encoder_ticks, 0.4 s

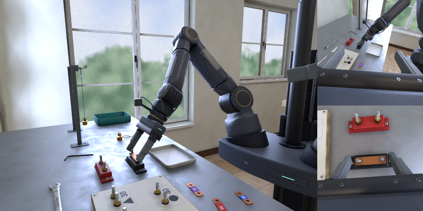R joints 25 27 24 116 79 -29 87, 531 -277 48, 59 -12 -80, -19 -98 0, 82. L joints 11 13 -3 97 56 87 69, 436 146 308, 8 -97 -24, -100 -9 3, 110. Torso joints 488. Camera 857 263 316, -61 -77 -18, -78 62 -2
2331,2357,2324,3372,2952,1716,3042,82,2175,2191,2009,3150,2687,3036,2830,110,488

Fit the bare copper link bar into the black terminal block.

2329,2235,2359,3396,3168,1710,2869,110,2175,2191,2009,3150,2687,3036,2829,110,489
